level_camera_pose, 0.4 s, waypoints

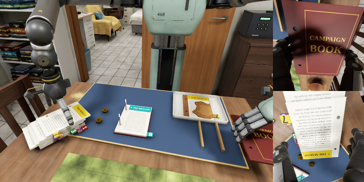R -307 424 512, -1 100 1, -67 -2 74, 126, tips 0 -86 139, 23 83 141, 0 84 141, -23 82 142. L 381 386 337, -4 100 1, 98 4 -21, 126, tips 0 79 143, 23 -72 146, 0 -71 146, -23 -71 146. Base. Camera 506, 0 54 84, 100 1 0
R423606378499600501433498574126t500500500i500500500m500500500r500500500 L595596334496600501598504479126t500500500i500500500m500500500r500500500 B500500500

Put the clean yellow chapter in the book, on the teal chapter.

R423613378499600501433498574119t500517506i500481505m500482506r500483505 L595596334496600501598504479117t500481507i500509503m500511503r500510503
